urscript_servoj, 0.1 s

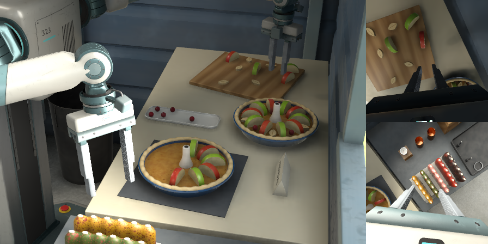R joints 117 65 -102 105 -86 95 -112, 577 -453 219, 15 -9 -99, -50 -87 0, 80. L joints 101 58 -103 80 -83 88 -80, 651 493 99, 0 -1 -100, 98 -19 0, 34. Torso joints 632. Base. Camera 1140 -1304 958, -37 78 -51, 90 43 1
servoj([2.0390, 1.1428, -1.7826, 1.8294, -1.4944, 1.6667, -1.9546]) # right
rq_move(95) # right
servoj([1.7660, 1.0069, -1.7977, 1.3880, -1.4521, 1.5280, -1.3969]) # left
rq_move(187) # left
set_torso([0.632])
set_base([0.000, 0.000, 0.0000])

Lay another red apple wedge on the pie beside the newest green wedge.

servoj([1.7264, 1.0138, -1.7930, 1.2192, -1.4660, 1.5161, -1.6186]) # left
set_base([0.000, 0.000, 0.0004])
